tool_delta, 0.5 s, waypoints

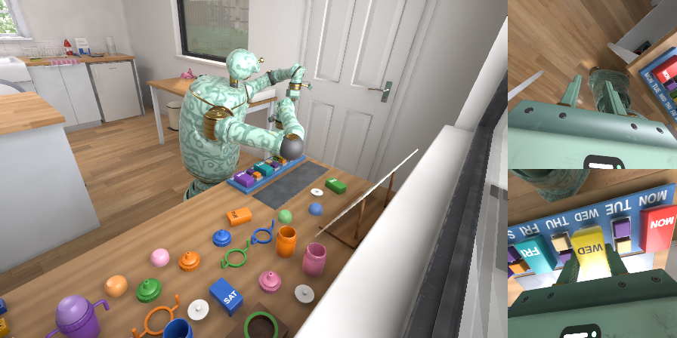R 145 526 1054, 0 100 0, 68 -1 74, 44. L 238 429 1389, 1 100 0, -16 0 -99, 39. Base. Camera 1411, 2 51 86, 100 -4 0

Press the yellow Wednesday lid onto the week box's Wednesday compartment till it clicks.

R499501519500500500490 L500500500 B500500500
